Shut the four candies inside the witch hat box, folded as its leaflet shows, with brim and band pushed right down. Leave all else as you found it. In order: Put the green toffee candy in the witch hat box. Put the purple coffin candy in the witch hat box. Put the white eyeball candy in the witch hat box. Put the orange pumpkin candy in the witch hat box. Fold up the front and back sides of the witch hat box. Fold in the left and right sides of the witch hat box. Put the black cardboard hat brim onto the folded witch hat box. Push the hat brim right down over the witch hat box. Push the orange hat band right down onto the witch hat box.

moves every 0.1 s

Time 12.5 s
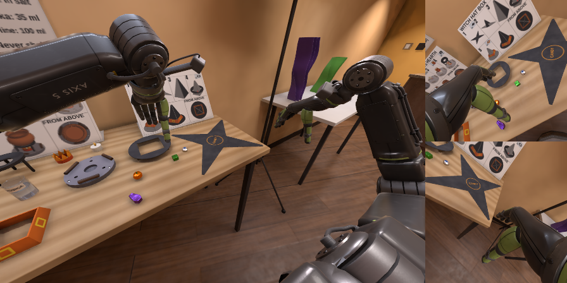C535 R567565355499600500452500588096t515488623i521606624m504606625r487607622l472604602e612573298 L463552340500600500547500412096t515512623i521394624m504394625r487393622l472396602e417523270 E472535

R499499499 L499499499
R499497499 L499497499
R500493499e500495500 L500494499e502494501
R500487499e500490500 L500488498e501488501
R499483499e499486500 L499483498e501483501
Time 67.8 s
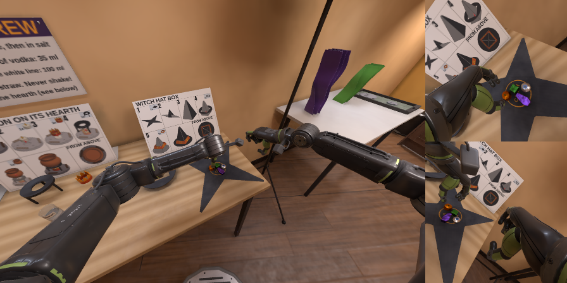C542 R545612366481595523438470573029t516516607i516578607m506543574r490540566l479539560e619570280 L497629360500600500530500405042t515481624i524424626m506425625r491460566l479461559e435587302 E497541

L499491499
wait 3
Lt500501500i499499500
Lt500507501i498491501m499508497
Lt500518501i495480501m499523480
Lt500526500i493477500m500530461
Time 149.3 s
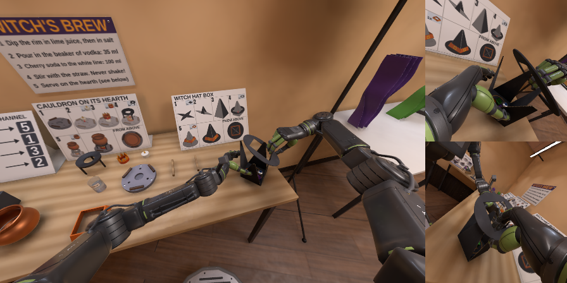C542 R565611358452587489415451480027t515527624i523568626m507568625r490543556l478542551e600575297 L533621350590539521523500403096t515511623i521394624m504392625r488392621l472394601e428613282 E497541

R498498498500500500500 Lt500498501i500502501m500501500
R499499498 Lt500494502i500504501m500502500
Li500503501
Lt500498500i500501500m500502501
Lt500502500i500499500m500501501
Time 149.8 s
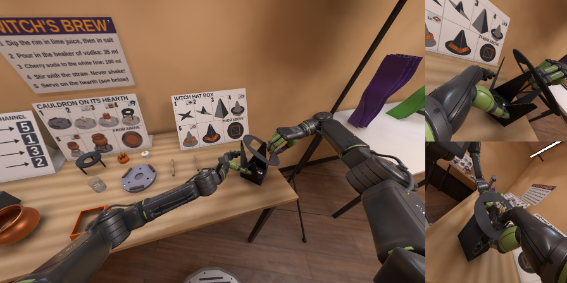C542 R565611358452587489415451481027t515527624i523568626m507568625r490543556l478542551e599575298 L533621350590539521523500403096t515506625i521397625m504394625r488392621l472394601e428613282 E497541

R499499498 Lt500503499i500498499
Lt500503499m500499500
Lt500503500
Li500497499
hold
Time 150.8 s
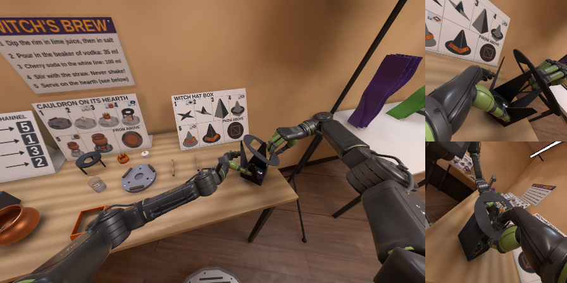C542 R565611357452587489415451481027t515526624i523568626m507568625r490543556l478542551e599575298 L533621350590539521523500403096t515511623i521396625m504394625r488393621l472395602e428613282 E497541

L503497499t500496501i500503500r500505500l500504503
L504497499500499500500t500496500i500502500m500505500r500506500l500506503
L505497500t500498499i500503499m500505500r500507500
L505497500t500492500m500505500l500504502
L505497501t501492499i500505500m500506500r500507500l500501501
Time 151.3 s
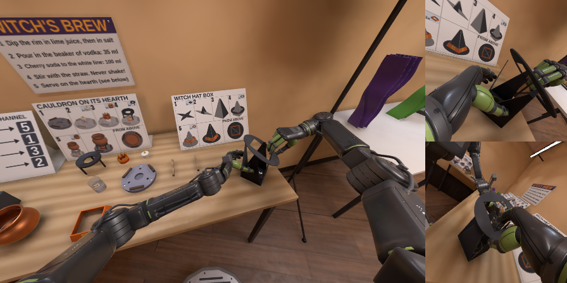C542 R565611357452587489415451481027t516526624i523568626m507568625r490543556l478542551e599575298 L536620351589539522524500403080t515499625i521404625m504404625r488404621l472403606e431613283 E497541

L505497501t500493499i500511500m500511500r500511500
L506497500t500498500i500504500m500503500r500507500l500506503
L505498500t501485500i500511500m500506500r500506500l501510503
L505498500t502473498i500514500m500508500r500505500l501510503
L504498500t502471496i500516499m500510499
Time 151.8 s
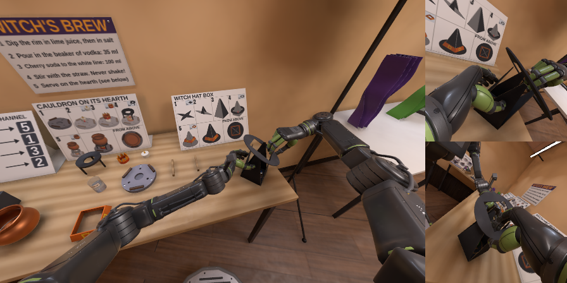C542 R565611357452587489415451481027t516526624i523568626m507568625r490543556l478542551e599575298 L539619351589539522524500403045t516478624i521420626m504416625r488415621l473413609e434613284 E497541

Lt501476494i500517498m500513499r500506500l500505500
Lt500488496m500510499
Rt500508498i500497499 Lt499503501i500502500m500504500
Lt499513504i500494501m500498501
Lt499515504i500493501
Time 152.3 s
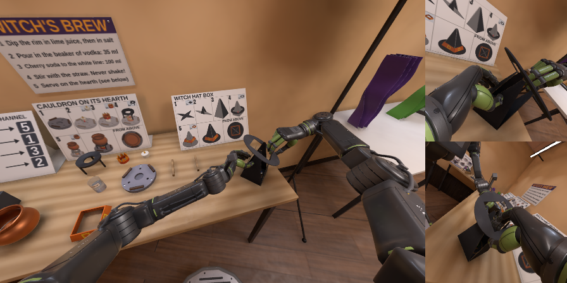C542 R565611357452587489415451481027t515526624i523568625m507568625r490543556l478542551e599575298 L540619352589539522524500403030t516471623i521428625m504424625r488420621l473417609e435613284 E497541

Lt499512502i500494501m500497501
Lt500508501i500496500m500498500
Lt500505500
Lt500504500i500498500m500499500
Lt500503500m500499500
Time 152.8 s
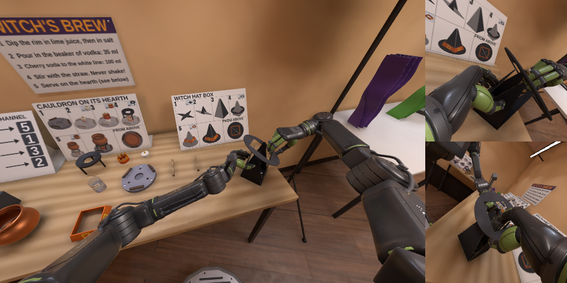C542 R565611357452587489415451481027t515526624i523568625m507568625r490543556l478542551e599575298 L540619352589539522524500403044t515481624i521423625m504421625r488420621l473417609e435613284 E497541

Lt500503500i500498500
hold
R498497497500500497500 Lt500502500
R498495497502500492500e509491496
R499494497503500487500
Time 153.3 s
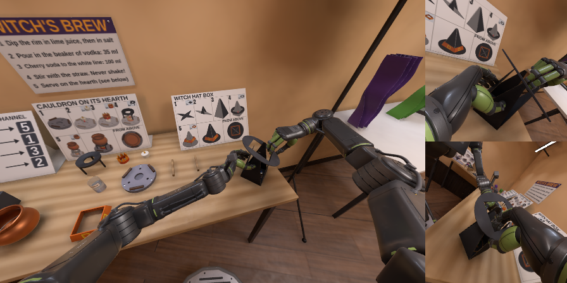C542 R565610357460591491411459480027t515526624i523568625m507568625r490543556l478542551e602574296 L540619352589539522524500403048t515484624i521421625m504421625r488420621l473417609e435613284 E497541

R499493497503501485500
R499493498503501485500
R499493498504500485500 Lt500501500
R499494498504500484500
R499494498503500485500
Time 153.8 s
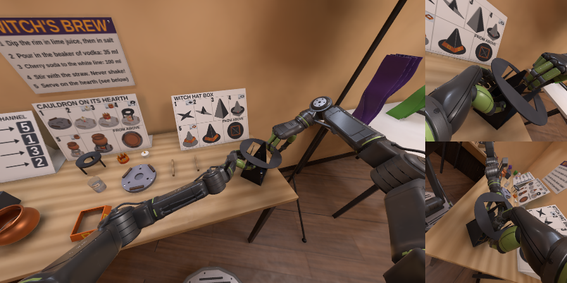C542 R566608357488599497403487479027t515526624i523568625m507568625r490543556l478542551e607568293 L540619352589539522524500403049t515485624i521421625m504421625r488420621l473417609e435613284 E497541

R499496498503500487500 L493499498t500501500i500499500m500499500r500499500
R499501498503500490500 L481499495t500504500i500496500m500496500r499496500l500496500
R499504498501500493500 L467499492t500509500i500492500m500492500r499492500l500495500e469498494
L456499489t500510500i500491500m500491500r500492500l500495500e459496490
L454496488501501501500r500494500e456491490
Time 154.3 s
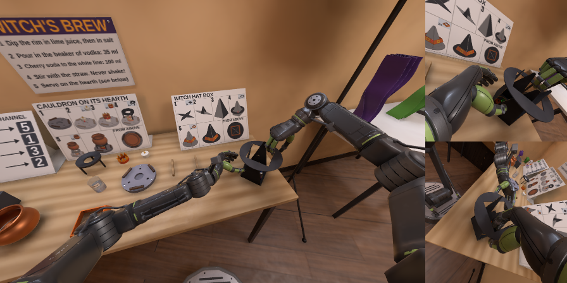C542 R567609357501600500402501479027t515526624i523568625m507568625r490543556l478542551e607566293 L524619348589539522524500403067t515494624i521412625m504412625r487412621l473411609e422613280 E497541

L458491489502503504500
Rt500504499i500498499m500498499 L472484492503505509500l500498499
Rt500501500i500499500m500499500 L491477496505508514500l500497499
Rt500498500i500502500m500502500 L505472499506509517500l500498500
Rt500496500i500504500m500504500 L510471500507510518500l500501500
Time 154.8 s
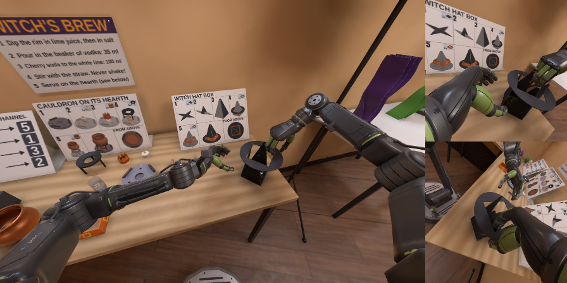C542 R567609357501600500402501478030t515524624i524569625m507569625r490543556l478542551e608566293 L517609346581557516511512401070t515496624i521411625m504411625r487410621l472408608e409599286 E497541

R499493498500501500500t500499500i500502500m500502500 L515472500506509517500l500501500
R499480498500502500500t500497500i500503500m500503500 L522475502505508514500l500499500e520465529
R500476497498505502500t500487500i500513500m500513500r500500503l500499501 L527482503504506509500e525474524
R503484496493513505500t500485500i500515500m500515500r500499504l501498505 L525490504502502504500
R505493496490519507500r500496505l501499504 L518496503
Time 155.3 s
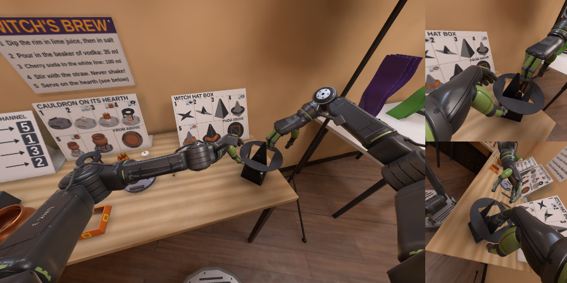C542 R568602356495600494400495493057t515511624i524584625m507583625r490542559l478540553e609564292 L528601347570570512498519402070t515496624i521411625m504411625r487410621l473410609e419584299 E497541

R505497496489521508500t500494500r500498505l501498504 L508498501500500500500
R504499496490521508500r500500504l501499505e511503488
R503499497490521508500r500501503
R502499498489520508500r500500502
R502499499489520508500r500500502
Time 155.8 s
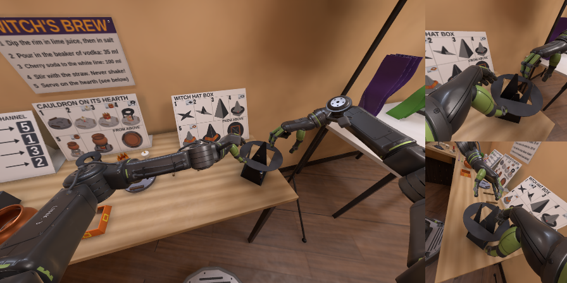C542 R570601355475595479407483534064t515507624i524586625m507586625r490541565l479539559e615566286 L529601348570570512498519402070t515496624i521411625m504411625r487410621l473410609e421584300 E497541

R502499500490521508500
R502500499490521508500r500500501
R501499500490521508500
R499499501490521508500
R498500501490521508500
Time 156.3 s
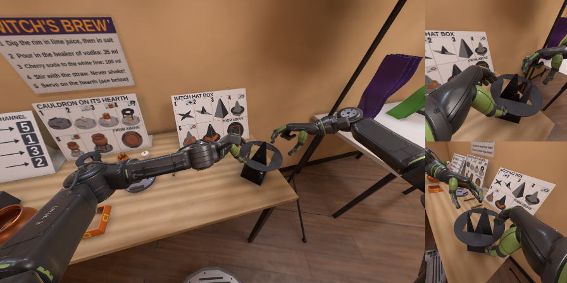C542 R569602355452584477432480570064t515507625i524586625m507586625r490541566l479539559e620568277 L529601348570570512498519402070t515496624i521411625m504411625r487410621l473410609e421584300 E497541

R499500501490520508500e509498485
R498499501490520508500
R497499501489521508500
R497500501490519507500
R498500501493515506500
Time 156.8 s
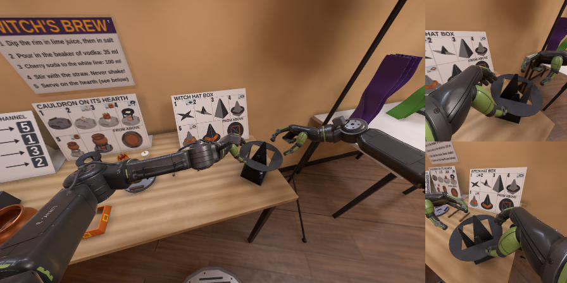C542 R568602357433572483465488593064t515507625i524586625m507586625r490541566l479539559e625567269 L529601348570570512498519402070t515496624i521411625m504411625r487410621l473410609e421584300 E497541

R498500500496509504500
R498499499498504502500
hold
hold
R495504497 L505503501
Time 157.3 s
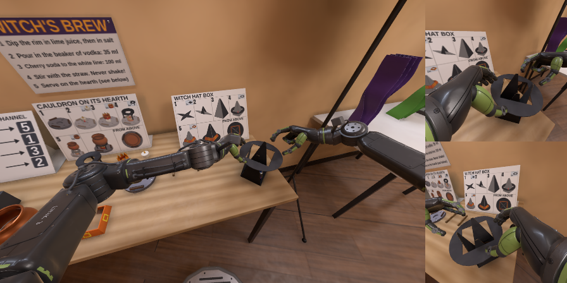C542 R568602357429569485471490595064t515507625i524586625m507586625r490541566l479539559e626567267 L529601348570570512498519402070t515496624i521411625m504411625r487410621l473410609e421584300 E497541

R491508495500501499500 L512508503500501500500
R490509495 L513509503
R492509496 L510508503
R495513497 L505513501
R497518499 L501519500e503509497
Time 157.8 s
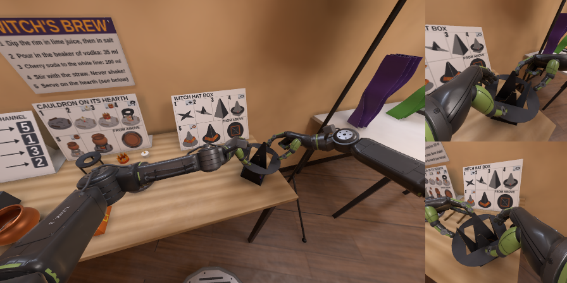C542 R564609355430570486471491595064t515507625i524586625m507586625r490541566l479539559e626568267 L535608350570570511497519402070t515496624i521411625m504411625r487410621l473410609e426587300 E497541

R499523500 L499524500
R499526500 L499526500
R499526500 L499526500
R499524500 L499524500
R499522500e495508505 L498522500
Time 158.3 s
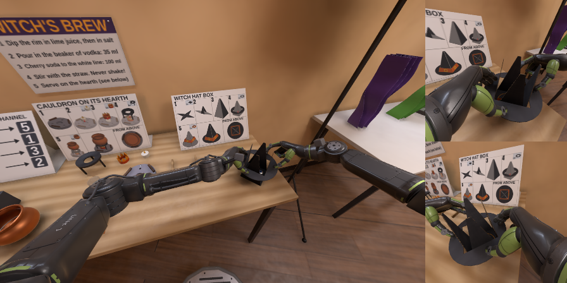C542 R564623356430570486471491595064t515507625i524586625m507586625r490541566l479539559e624574268 L535622351570570511497519402070t515496624i521411625m504411625r487410621l473410609e427595297 E497541

R499521500501501500500e495509506 L499520500
R499518501e495510505 L499518500
R499515500e496508504 L499516500
R500512500500500500500 L499512500
R500511499 L499511499
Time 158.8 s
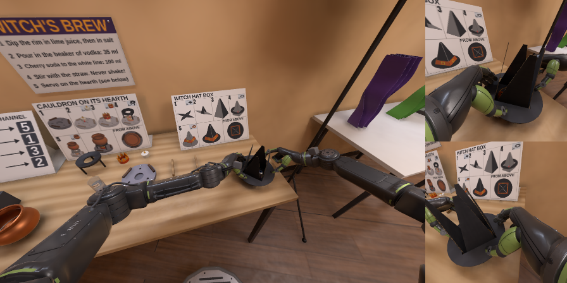C542 R564633357430570486472490595064t515507625i524586625m507586625r490541566l479539559e622578270 L535631351570570511497519402070t515496624i521411625m504411625r487410621l473410609e428600294 E497541

R499508499 L499509499
R499506499 L499507499e502501499
R499505499 L499505499
R499503499 L499503499
R499501499
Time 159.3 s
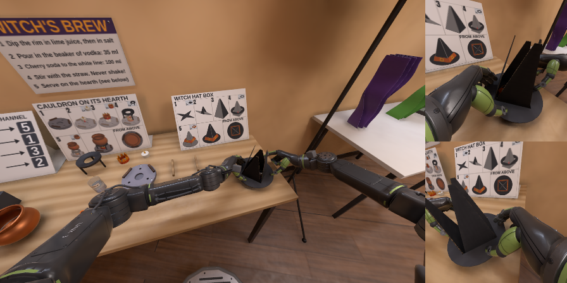C542 R564636357430570486471490595064t515507625i524586625m507586625r490541566l479539559e621580271 L535635351570570512497519402070t515496624i521411625m504411625r487410621l473410609e429602293 E497541

hold
hold
R506492500 L492492498t500500501
R512485502 L486485496
R514483502 L484483496
R511486501 L487487497
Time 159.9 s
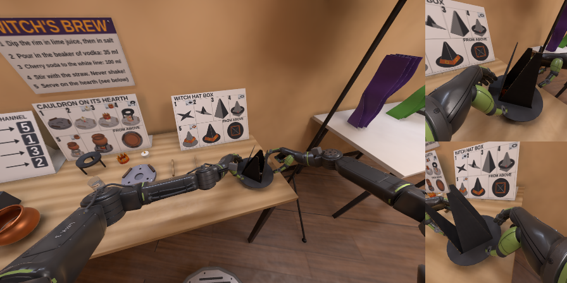C542 R568632358430570486472490595064t515507625i524586625m507586625r490541566l479539559e622578270 L530631350570570512497519402070t515496625i521411625m504411625r487410621l473410609e424600293 E497541

R506491501 L492492498t500500499
R501496500
hold
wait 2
L499498499t500502501i501497501m500499500r500502500
Lt500507501i501492501m500495501r500516497l501506502
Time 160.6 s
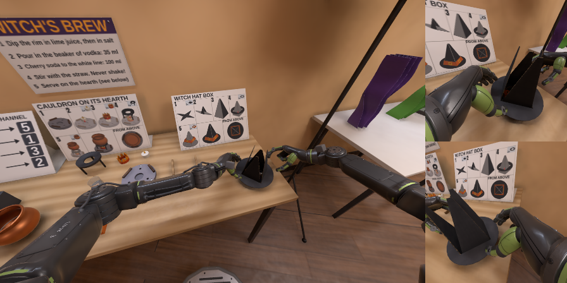C542 R570630358430570486472490595064t515507625i524586625m507586625r490541566l479539559e622578270 L529629350570570512497519402071t515496624i521410625m504411625r487410621l473410609e422599293 E497541

Lt500512500i502487500m501489501r501542479l504532498
Lt500513499i502488499m502485500r502545459l507551477
Lt500509498i502492498m502488499r503532454l505542456
Lr502511468l502519455
Ll500501476
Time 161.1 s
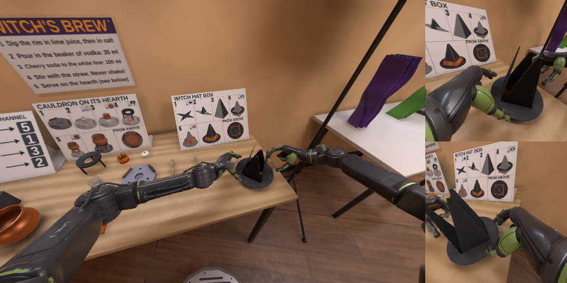C542 R570630358430570486472490595064t515507625i524586625m507586625r490541566l479539559e622578270 L529629350570570512497519402096t515511623i523397625m506394625r490460573l479463570e422599293 E497541

Ll500498490
Lr500499496l501499496
Lr500500498l501500498
Lr500500498l500500498
Lr500500499l500500499
hold
L491498496500502500500
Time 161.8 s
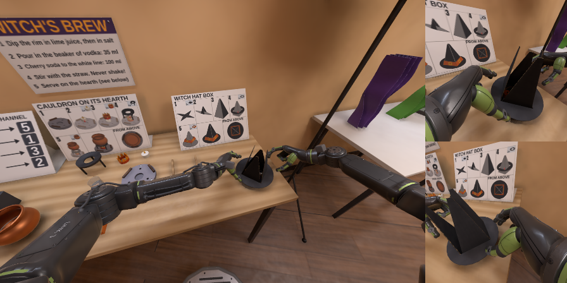C542 R570630358430570486472490595064t515507625i524586625m507586625r490541566l479539559e622578270 L528629350570570511497519402096t515512623i524397625m506394625r490460567l479461560e422599293 E497541

L479498492501506501500e477487500
L465497488501509503500
L455497485500511504500
L451497483500512504500
L450497483501513504500
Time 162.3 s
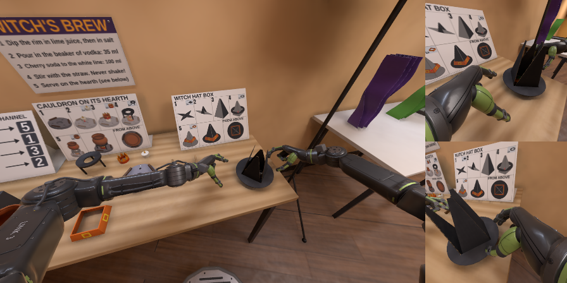C542 R570630358430570486472490595064t515507625i524586625m507586625r490541566l479539559e622578270 L507628343567574500478519404096t515512623i524396625m506394625r490460567l479461560e403587290 E497541

L450497483501513504500e462452490
L450497483500513504500
L450497483500514504500
L449497483500513504500
L449497483500513504500
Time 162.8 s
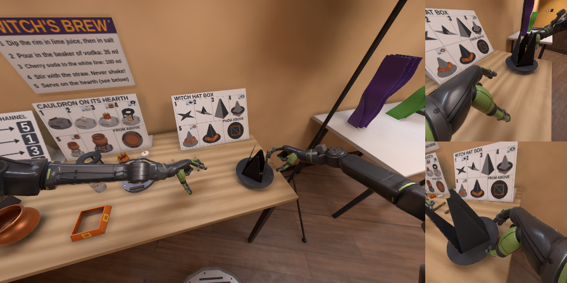C542 R570630358430570486472490595064t515507625i524586625m507586625r490541566l479539559e622578270 L481627333560579486455518413096t515512623i524396625m506394625r490460567l479461560e387559284 E497541

L449497483500513504500
L450497484500512504500e496462489
L454497484500512505500e487485481
L454498484500512505500e481498475
L451499483500513505500e482501475
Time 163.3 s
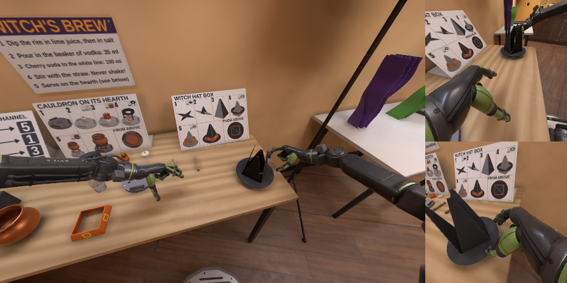C542 R570630358430570486472490595064t515507625i524586625m507586625r490541566l479539559e622578270 L455626324550583475436515425096t515512623i524396625m506394625r490460567l479461560e381543275 E497541

L449499483500513505500e484504476
L449498483500513505500e484507474
L449497483500514505500e485511474
L450498483500514505500e487514476
L450498483500513505500e489514477
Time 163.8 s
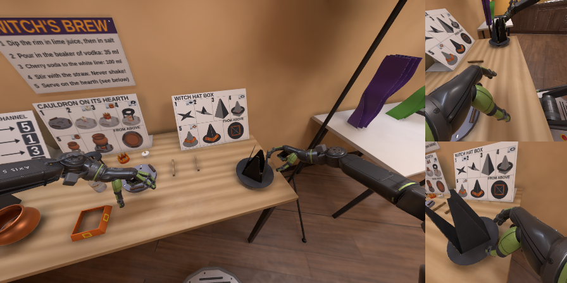C542 R571630358430570486472490595064t515507625i524586625m507586625r490541566l479539559e623578271 L428625315535587465419510443096t515512623i524396625m506394625r490460567l479461560e372548260 E497541

L449498483500513505500e492513482
L449498483500513505500e493514483
L450498483500513504500e495513487
L450498482500513504500
L452497483500513505500
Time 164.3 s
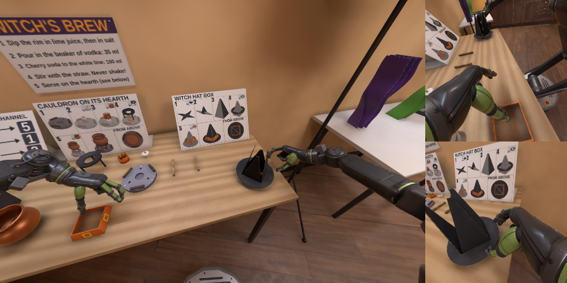C542 R570630358430570486472490595064t515507625i524586625m507586625r490541566l479539559e623578271 L401624305520589459407504463096t515512623i524396625m506394625r490460567l479461560e369554251 E497541

L457497485500511505500
L468498489500508503500
L479498493500506502500
L491499496
L498499499
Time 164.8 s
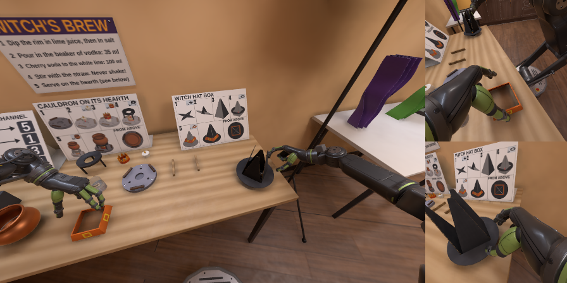C542 R571630358430570486472490595064t515507625i524586625m507586625r490541566l479539559e623578271 L388624301512590458404500473096t515512623i524396625m506394625r490460567l479461560e369555250 E497541

L500499499
hold
hold
hold
L501499499
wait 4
E512499
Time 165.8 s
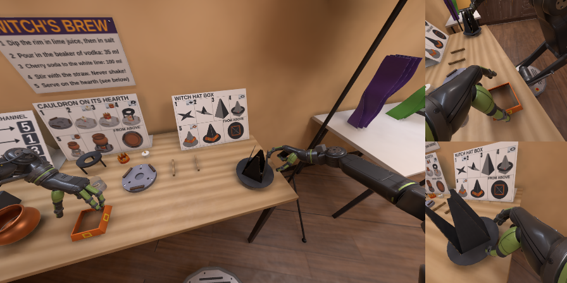C542 R571630358430570486472490595064t515507625i524586625m507586625r490541566l479539559e623578271 L388624301512590458404500474096t515512623i524396625m506394625r490460567l479461560e369555250 E497541

E539498
E571497
E594496
E597496
E578497
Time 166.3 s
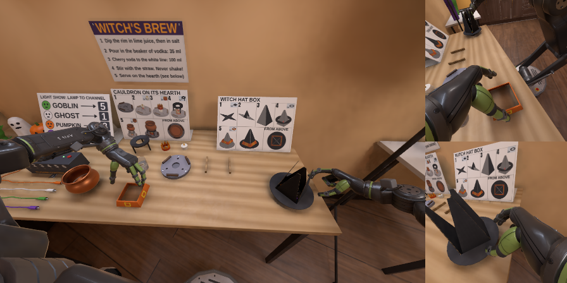C541 R611630326429570511506490599064t515507625i524586625m507586625r490541566l479539559e630578226 L420624335496590456400500509096t515512623i524396625m506394625r490460567l479461560e384555294 E517540

hold
hold
hold
hold
hold
hold
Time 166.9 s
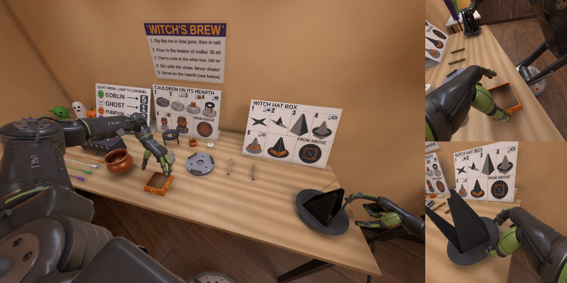C540 R625630307432570523522490597064t515507625i524586625m507586625r490541566l479539559e628578205 L438624347489590457403500524096t515512623i524396625m506394625r490460567l479461560e396555312 E527540

hold
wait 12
L501511499
L501523499
L501528499
L500525499
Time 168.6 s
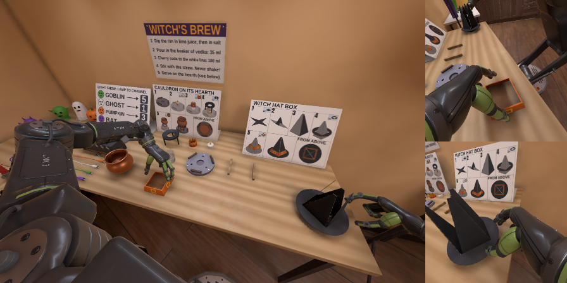C540 R625630307432570523522490597064t515507625i524586625m507586625r490541566l479539559e628578205 L439634347489590457403500524096t515512623i524396625m506394625r490460567l479461560e399557315 E527540

L500522498
L500517499
L500509499
hold
hold
Lt500490501i500506500m500506500
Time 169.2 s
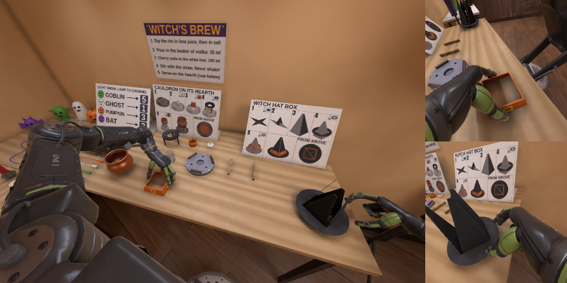C540 R625630307432570523522490597064t515507625i524586625m507586625r490541566l479539559e628578205 L439640347489590457403500524096t515512623i524396625m506394625r490460567l479461560e401560317 E527540

Li500512500m500512500
Lt500491501i500511500m500512500
Lt500498500i500499500m500501500
Lt500488502i500502502m500502501r500499499l500500499
Lt500479502i499508502m500506501r500500497l500500497
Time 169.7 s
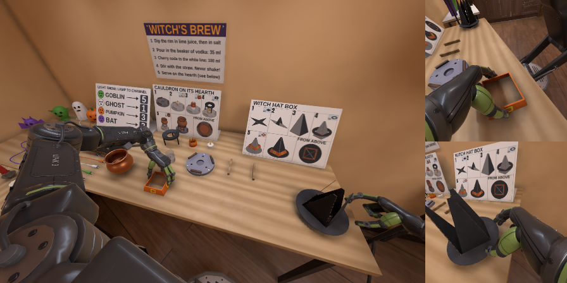C540 R625630307432570523522490597064t515507625i524586625m507586625r490541566l479539559e628578205 L439640347489590458403500524089t515504624i524401625m506400625r490460566l479461559e401560317 E527540

Lt500474501i499514501m500512500
Li499514501m500513500r500500497l501500497
Lr500500497l501499497
Lr500500497
Lr500500497l500499498
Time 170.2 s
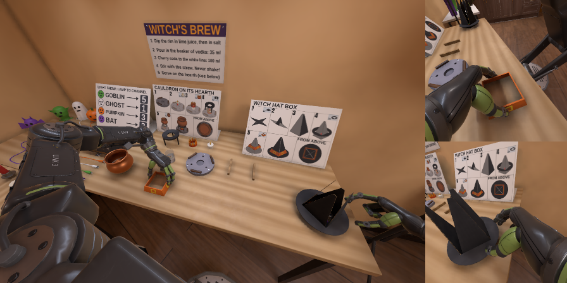C540 R625630307432570523522490597064t515507625i524586625m507586625r490541566l479539559e628578205 L439640347489590458403500524086t515502624i524403625m506400625r490460561l479460555e401560317 E527540

R500497499 L499497499
R500489499 L499487499r500500497l500500498
R499478499 L500475499
R499469499 L500464499
R500466498 L500458499t501476501r500499498l500499499
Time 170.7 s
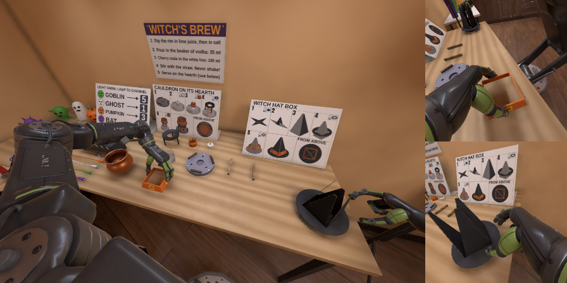C540 R625624307432570523522490597064t515507625i524586625m507586625r490541566l479539559e628575203 L439633346489590458403500524086t515502624i524403625m506400625r490460558l479460552e398557313 E527540

R500470498 L499462499
R500478499 L499472499
R499488500 L500485499t502476501r499498499l500499499
hold
hold
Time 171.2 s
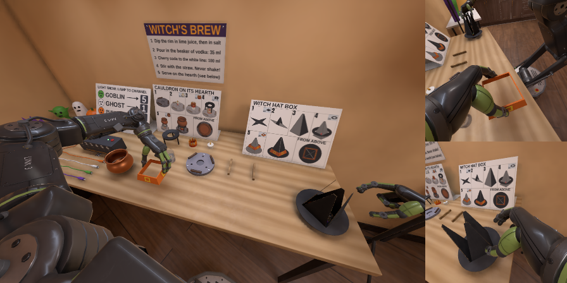C540 R625613307432570523522490597064t515507625i524586625m507586625r490541566l479539559e629571201 L439619347489590458403500524086t515503625i524403625m506400625r490458556l478458551e395555311 E527540

L500499499
hold
hold
R501499498
hold
hold
